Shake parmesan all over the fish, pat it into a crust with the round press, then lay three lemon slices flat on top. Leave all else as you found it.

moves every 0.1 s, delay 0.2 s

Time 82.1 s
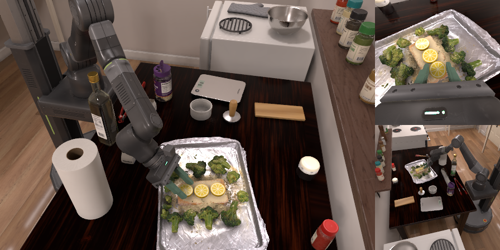C543 R501690374566570473462500408043e434581450

hold
hold
hold
hold
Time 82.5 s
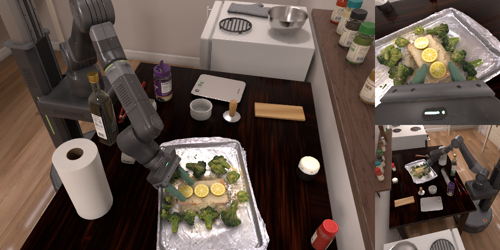C543 R501691374566570472461500408054e434582449

hold
R499498502
hold
hold
hold
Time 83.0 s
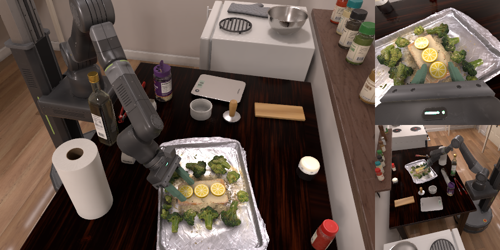C543 R501691374566570472461500408054e434582449

R500499501
hold
hold
R499495501
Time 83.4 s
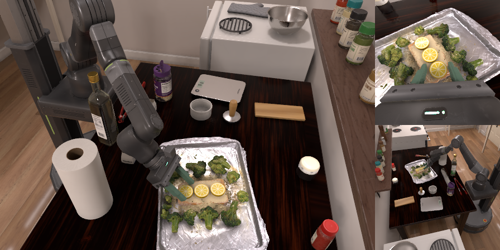C543 R501691374566570472461500408054e434582450

R499489501
R499476501
R498464502500499499537
R492454504
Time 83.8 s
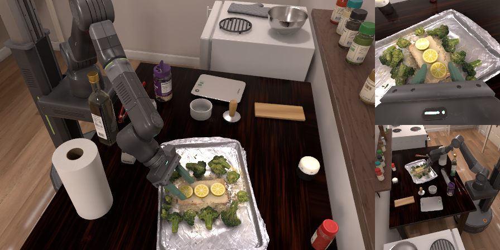C543 R501689374566570472461500408054e434581450

R485450506500500500540
R483449508500500500540
R483452508500500500540
R487463506500500500526
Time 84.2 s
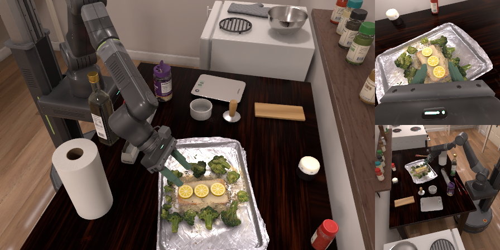C543 R498671375567569473462500408062e428571458

R491475504
R495488502
R498495501
R500499501
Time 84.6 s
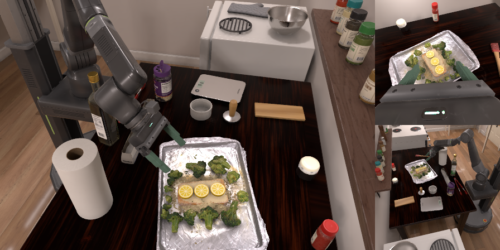C543 R492655378567569473462500408094e421563466

hold
hold
hold
hold
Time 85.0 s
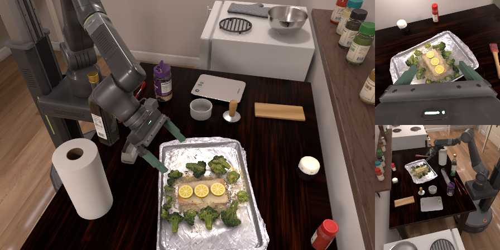C543 R492654378567569473462500408110e421563467

hold
hold
hold
hold
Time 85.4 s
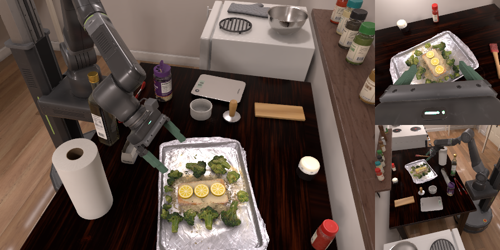C543 R492654378567569473462500408110e421563467

done
